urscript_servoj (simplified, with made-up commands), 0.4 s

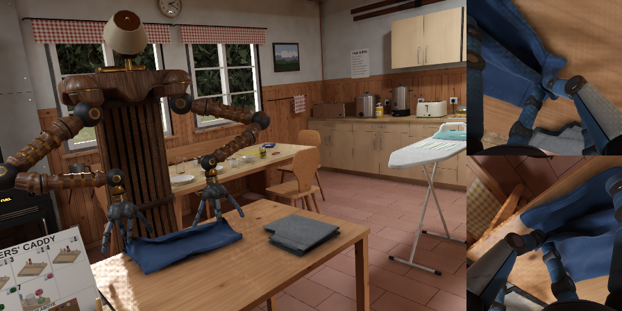R joints 74 68 -137 142 34 -82 67, 340 -217 868, 10 1 -99, 96 26 10, 0, tips 0 -11 182, 116 0 177, -1 8 183, -116 0 177. L joints 62 76 -136 136 28 -68 73, 432 201 860, 27 -7 -96, -90 34 -28, 0, tips 0 9 179, 123 0 175, -2 -9 182, -116 0 177. Torso joints 451. Base. Camera 1796 -564 1481, -82 53 -20, 56 82 -10
right: servoj([1.2864, 1.1783, -2.3904, 2.4769, 0.5850, -1.4259, 1.1658])
right: rq_move(255)
right: set_thumb([0.000, -0.011, 0.182])
right: set_index([0.116, 0.000, 0.177])
right: set_middle([-0.001, 0.008, 0.183])
right: set_ring([-0.116, 0.000, 0.177])
left: servoj([1.0814, 1.3187, -2.3729, 2.3654, 0.4934, -1.1824, 1.2695])
left: rq_move(255)
left: set_thumb([0.000, 0.009, 0.179])
left: set_index([0.123, 0.000, 0.175])
left: set_middle([-0.002, -0.009, 0.182])
left: set_ring([-0.116, 0.000, 0.177])
set_torso([0.451])
set_base([0.000, 0.000, 0.0000])

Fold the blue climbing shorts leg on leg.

right: servoj([1.2910, 1.1739, -2.3961, 2.4727, 0.5883, -1.4249, 1.1691])
right: set_thumb([0.000, 0.028, 0.153])
right: set_index([0.115, 0.000, 0.177])
right: set_middle([0.000, -0.048, 0.138])
right: set_ring([-0.115, 0.000, 0.177])
left: servoj([1.0832, 1.3106, -2.3724, 2.3616, 0.5006, -1.1913, 1.2782])
left: set_thumb([0.000, -0.025, 0.154])
left: set_index([0.129, 0.000, 0.170])
left: set_middle([0.000, 0.041, 0.137])
set_base([0.000, 0.000, -0.0003])
